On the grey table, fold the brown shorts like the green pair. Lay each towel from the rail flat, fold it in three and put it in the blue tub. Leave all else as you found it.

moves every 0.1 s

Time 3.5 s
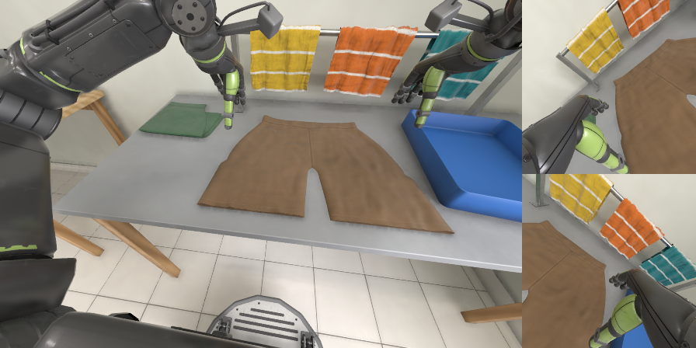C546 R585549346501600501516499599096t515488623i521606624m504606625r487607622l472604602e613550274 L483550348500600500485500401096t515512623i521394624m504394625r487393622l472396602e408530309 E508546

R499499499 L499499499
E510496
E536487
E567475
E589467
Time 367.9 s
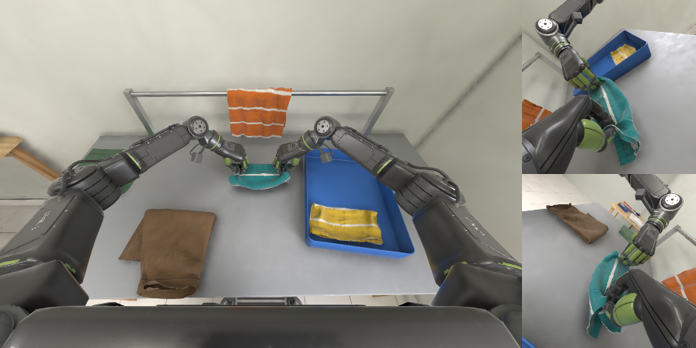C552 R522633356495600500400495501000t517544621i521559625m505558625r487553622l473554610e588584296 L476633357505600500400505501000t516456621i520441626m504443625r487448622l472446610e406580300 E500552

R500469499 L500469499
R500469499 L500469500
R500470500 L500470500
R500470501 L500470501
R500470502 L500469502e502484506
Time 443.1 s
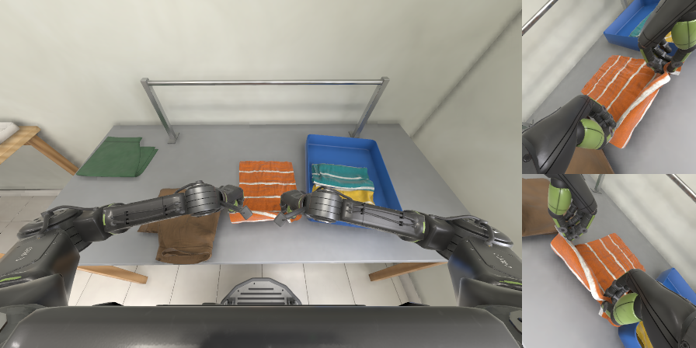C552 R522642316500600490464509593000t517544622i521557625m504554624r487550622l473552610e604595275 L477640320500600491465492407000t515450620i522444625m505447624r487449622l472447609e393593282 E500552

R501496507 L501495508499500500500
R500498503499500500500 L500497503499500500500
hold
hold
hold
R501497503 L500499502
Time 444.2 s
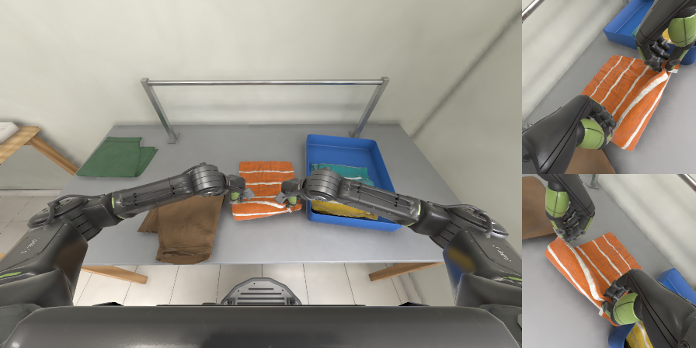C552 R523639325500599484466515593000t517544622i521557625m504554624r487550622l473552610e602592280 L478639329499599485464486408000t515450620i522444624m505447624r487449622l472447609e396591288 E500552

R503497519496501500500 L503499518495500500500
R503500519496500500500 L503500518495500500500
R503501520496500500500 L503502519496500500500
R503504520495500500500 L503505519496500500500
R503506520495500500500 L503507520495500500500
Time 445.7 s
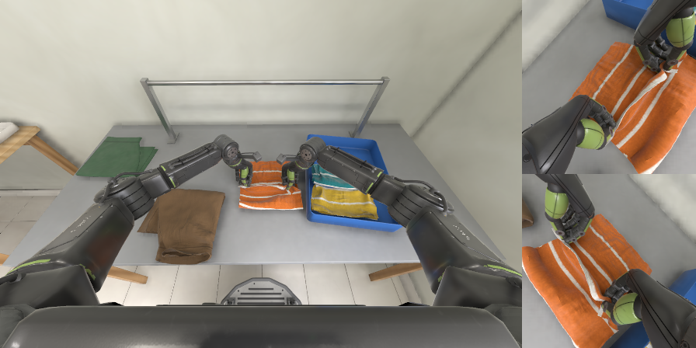C552 R527655351499591458466539586000t517545622i521557626m504554624r487550622l473552610e585592293 L482655355499591458464460416000t515451620i522444624m505447624r487449622l472447609e420591300 E500552

R500507502498500500500 L500508502498500500500
R500503500
L500500499
R500499499
hold
Ri499485494
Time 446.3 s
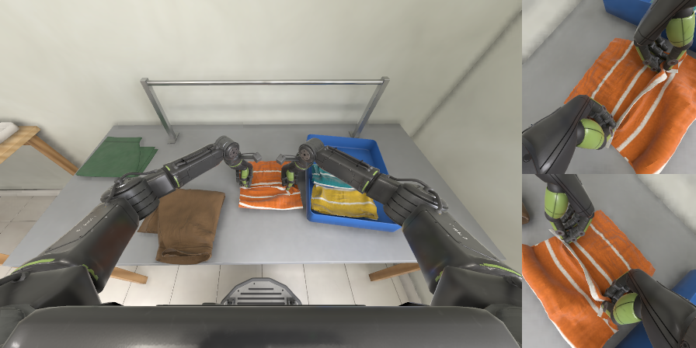C552 R527657352499590457466541585000t517545622i521557626m504554624r487550622l473552610e584592294 L482657356499590456464459416000t515451620i522444624m505447624r487449622l472447609e422592301 E500552

R500499500t500510495i499490496m501499499r500503500l499503500 L500499500t501496498i499506497m500500499r500497500l500497500
R500498502t499497500i499498498m500504500r500508500l500505500 L500499502t500509502i499499500m499495501r500492500l500494500
R499498503t498485502i499508500m500511501r500516501l499514500 L500498502500499500500t500520504i500491501m499488501r500487500l500489500
R499498502500501500500t498486503i500505500m500508501r500510500l500507500 L500498502t500518504i500494501m500492502r500491500l499491500
R500498502t499482502i500512501m500511501r500508499l500508500 L499498502t500517503i500489501m500490501r500490500l500492500
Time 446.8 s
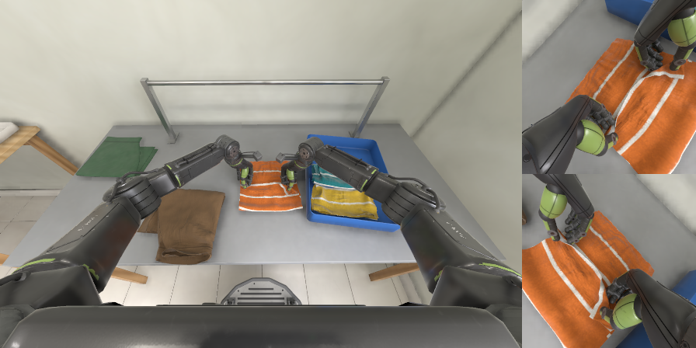C552 R527657354499590456466541585016t515532624i521563625m504563625r487564622l472563610e583592295 L483657357499590456464459416016t515468624i522437625m504437625r487437622l472436609e423592301 E500552

R500498502t499492501i500505500m500505500r500505499l501507499 L500498501t500508501i499495500m500495500r500495500l501494500
R499498502t500494500i500506500m500506500r500507500l501508500 L500498501t500507500i500494500m500494500r500494500l501493500
R499498502l500506500 L500498502i500497500
R500499502i500502500 L500498502
R500499502 L500499501
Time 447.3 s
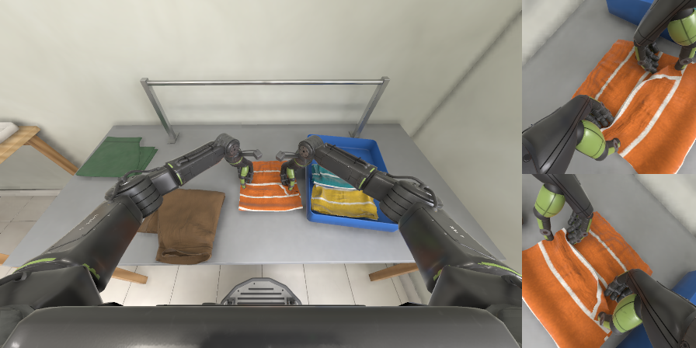C552 R527657355499590456467541585031t515524624i521570625m504570625r487571622l472572610e582591295 L483657358499590456464459416031t515476624i521430626m504430626r487430622l472428609e425591302 E500552

R499498501 L500499500
hold
hold
hold
R500498498503501499500t500495500i500505500m500505500r500504500l500505500 L500498501501500500500i500499500m500499500r500499500l500499500
R500496498506502499500t500494500i500506500m500506500r500506500l500506500 L500498504502500500500t500501500i500498500m500498500r500498500l500498500
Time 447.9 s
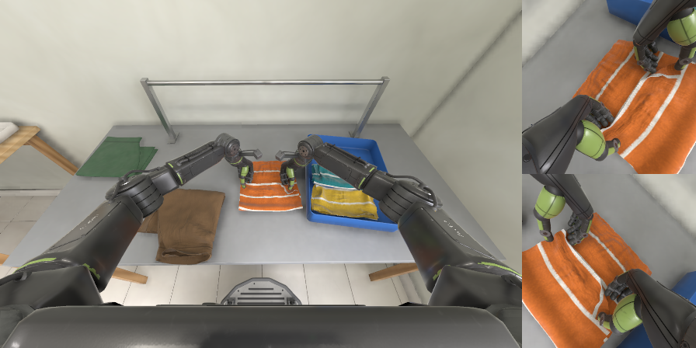C552 R527656356499591458467539586033t515523624i521571625m504571625r487572622l472573610e582591295 L483657359499590456464459416032t515477624i521430626m504430626r487429622l472428609e425591302 E500552

R500496497507502499500t500486500i500513500m500513500r500513500l501511500 L500497505503500500500
R499497497508502499500t500495500i500504500m500504500r500505500l500505500 L499496503t500502500l500498500
R498497498508501500500t500489500i500511500m500511500r500511500l501509500 L499496502502500500500i500499500m500499500r500499500
R499497498507501500500t500496500i500504500m500504500r500504500l500505499 L499496502503500500500t500502500i500499500m500499500r500499500l500498500
R499498498507502499500t500492500i500508500m500508500r500508500l500508499 L500496501r500499500l500499500
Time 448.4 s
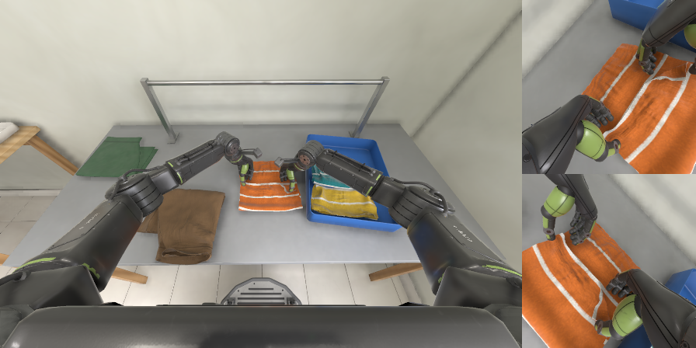C552 R527655356499596472470527592061t515509624i521585626m504585625r487586622l473587610e587592292 L483655362499592461464463414036t515478624i521428626m504428626r487427622l472425609e425591302 E500552

R498499497507502499500i500504500m500504500r500504500 L500495500503500500500t500502500i500498500m500498500r500498500l500499500
R497499497507501500500t500495500i500504500m500505500r500504500l500505499 L500494500504500500500i500499500r500499500l500499500
R497499497507501500500t500497500i500503500r500503500 L499494498505500500500i500498500r500498500l500498500
R497500496507502499500i500502500 L499493497507500500500r500499500e489497498
R496500495507502500500 L498492497507500500500t500502500m500499500r500499500
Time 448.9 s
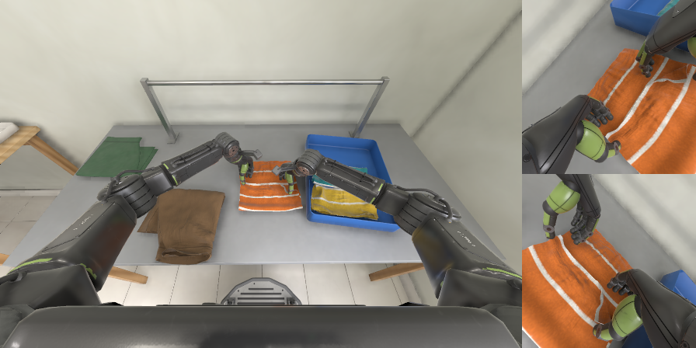C552 R525655355500599485474515595072t515503624i521591626m504591625r487591622l472593608e589595289 L483653362499595469464471411040t515480624i521425626m504426626r487425622l472423609e420590301 E500552

R495500494507502500500 L498491497507500500500r500499500l500499500
R495501493506502500500 L498491495507500500500i500499500m500498500r500498500l500498500
R495502492507502500500 L498489495507500500500l500499500
R495502493507502500500 L498489495506500500500r500499500
R497501495 L500493496504500500500
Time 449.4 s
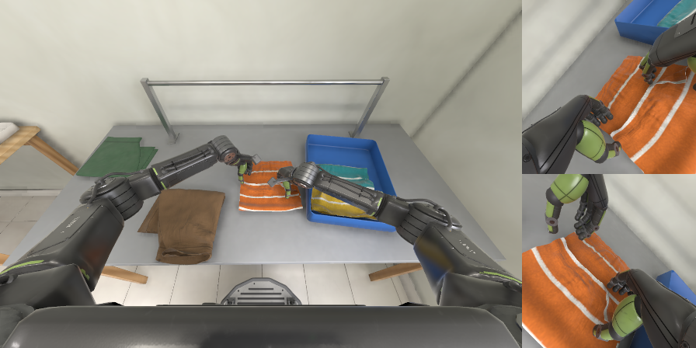C552 R523656353500600498477502597072t515503624i521591626m504591625r487592622l472593608e590599285 L482648361499598482464483408043t514482624i521424626m504424626r487423622l472422609e414590299 E500552

hold
hold
hold
R500499501501500500500
R502500503503501500500
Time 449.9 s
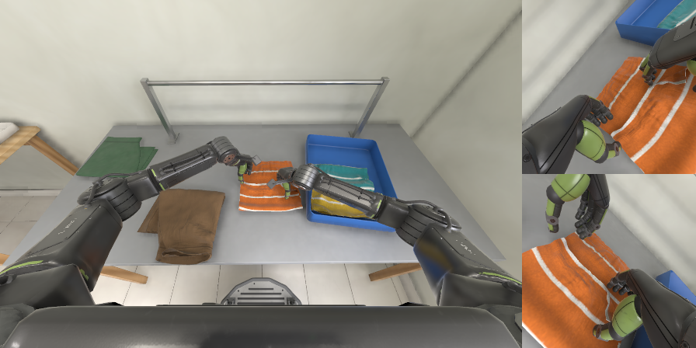C552 R523657353500600499477501597072t515503624i521591626m504591625r487592622l472593608e590599284 L482648361499599483465484408043t514482624i521424626m504424626r487423622l472422609e413590299 E500552

R504501506504502500500
R505501508504502500500
R505500509504502500500
R506499511505501500500e500498502
R506498512505500500500
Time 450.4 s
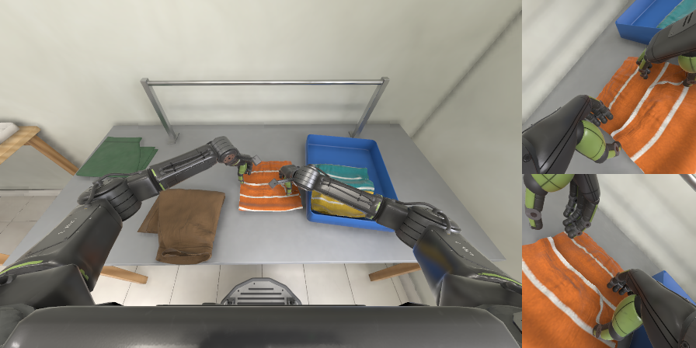C552 R525657358500600507480493598072t515503624i521591626m504591625r487592622l472593608e591600284 L482648361499599483465484408043t514482624i521424626m504424626r487423622l472422609e413590299 E500552

R506497512504500500500
R505497511503501500500
R505497512504500500500
R505497513504500500500
R506497513503500500500
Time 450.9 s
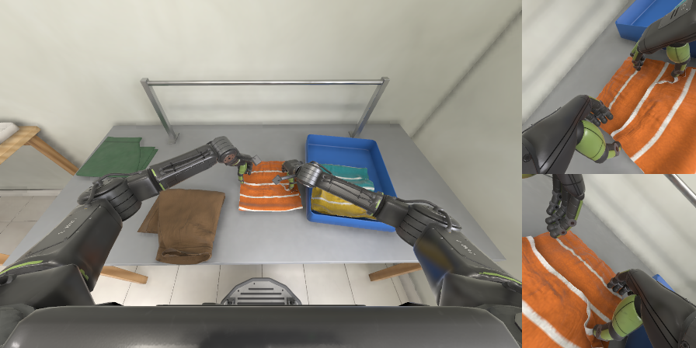C552 R529657366500599514481486597072t515503624i521591626m504591625r487592622l472593608e590599284 L482648361499599483465484408043t514482624i521424626m504424626r487423622l472422609e413590299 E500552

R506497513502500500500
R507497514502500500500
R507498514
R506498512501500500500
R504497509
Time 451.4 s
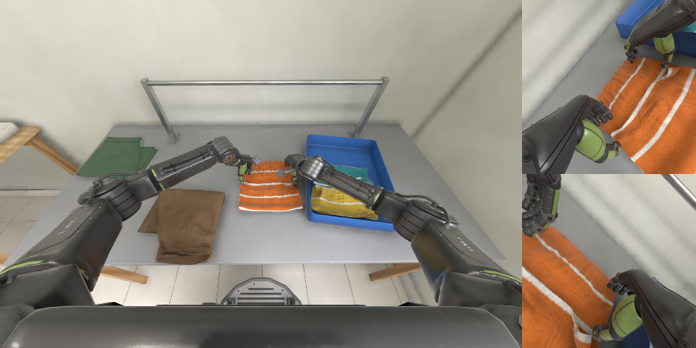C552 R532656373500599516481484597072t515503624i521591626m504591625r487592622l472593608e589597287 L482648361499599483465484408043t514482624i521424626m504424626r487423622l472422609e413590299 E500552

R502495507501500500500
R500492505
R498489503499500500500
R496486502
R495485501499500500500
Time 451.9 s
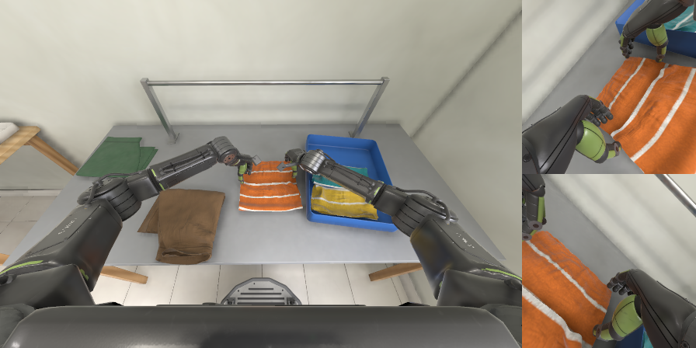C552 R532651377500599516481484597072t515503624i521591626m504591625r487592622l472593608e588595289 L482648361499599483465484408043t514482624i521424626m504424626r487423622l472422609e413590299 E500552

R496488500499500500500
R497490499499500500500e499493506
hold
R500498499
hold
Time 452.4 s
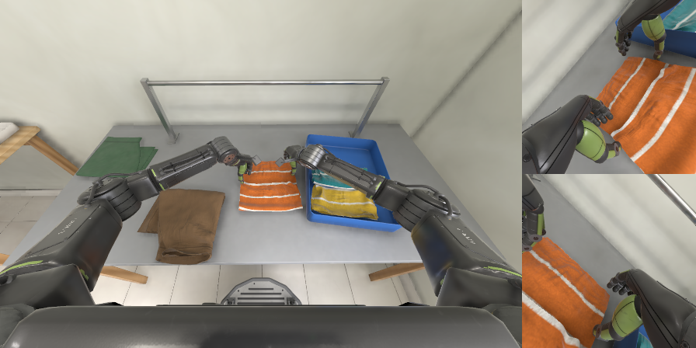C552 R531648377500599515481486597072t515503624i521591626m504591625r487592622l472593608e588593290 L482648361499599483465484408043t514482624i521424626m504424626r487423622l472422609e413590299 E500552

hold
L499499498
R499498498 L499499497 B501500500
R498498496 L498499496 B503499500
R498499494 L498499495 B505498500
R498500493 L497499493 B507497500
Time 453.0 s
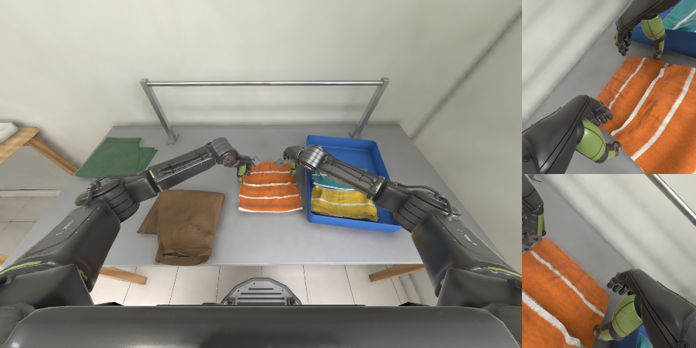C552 R530648375500599515481486597072t515503624i521591626m504591625r487592622l472593608e589593290 L481648359499599483465484408043t514482624i521424626m504424626r487423622l472422609e412590298 E500552

R498500491 L497499491 B508496500
R496499489 L496499489 B510496500
R496499487 L496499487 B511496499
R495499487 L494499487 B513495499
R494499486 L494499486 B514494500
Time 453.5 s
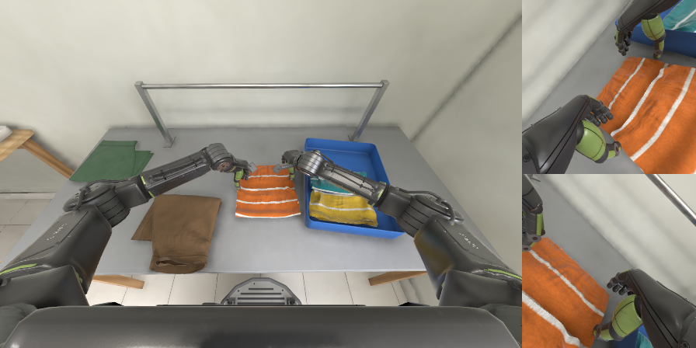C552 R528648369500599515481485597072t515503624i521591626m504591625r487592622l472593608e590595287 L479648353499599483465484408043t514482624i521424626m504424626r487423622l472422609e407591295 E500552

R494499485 L494499486 B514494500
R495499485 L495499485 B514494500
R494499485 L494499485 B514495500
R494499485 L494499485 B514495500
R494499485 L494499486 B514494499
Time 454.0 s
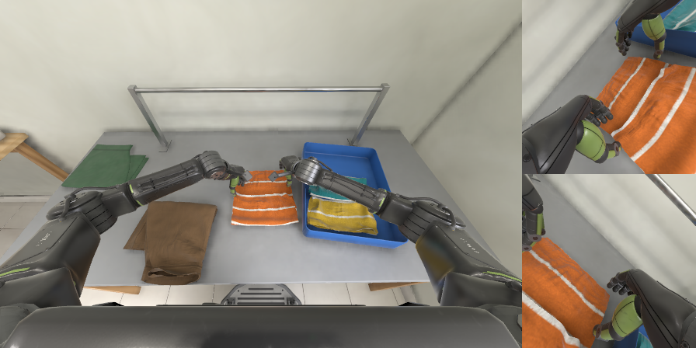C552 R525648362500599515481485597072t515503624i521591626m504591625r487592622l472593608e591597285 L475648345499599483465484408043t514482624i521424626m504424626r487423622l472422609e401592290 E500552

R495499486 L495499486 B513494499
R496499488 L496499487 B512495500
R496499489e500500500 L496499488 B511496500
R496499490 L495499490 B509497500
R496498491 L496499492 B508497500
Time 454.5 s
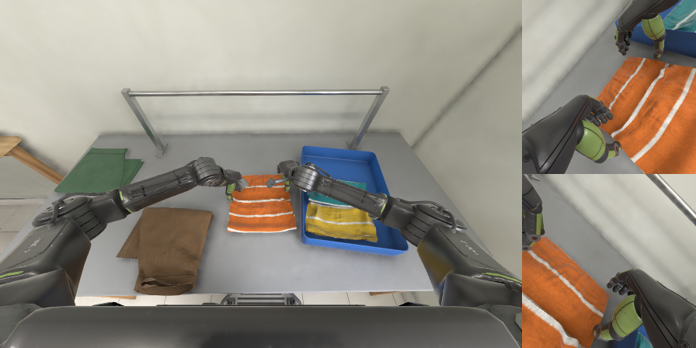C552 R522648356500599515481486597072t515503624i521591626m504591625r487592622l472593608e592598283 L472648339499599483465484408043t514482624i521424626m504424626r487423622l472422609e397592287 E500552

R497498492 L497499493 B506497500
R499499495 L499499495e497497500 B504498500
L500499497
L500498498
R499498499
